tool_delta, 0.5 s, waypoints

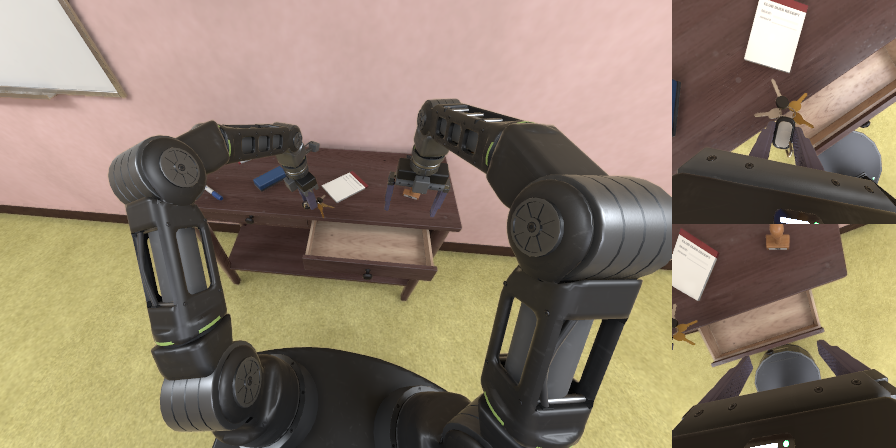R 199 543 470, 0 100 0, 98 0 -19, 110. L -86 647 587, 15 98 9, 60 -1 -80, 31. Camera 1503, 0 79 61, 100 0 0

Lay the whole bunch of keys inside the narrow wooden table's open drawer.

R500500500500500500500 L512650513508487446469
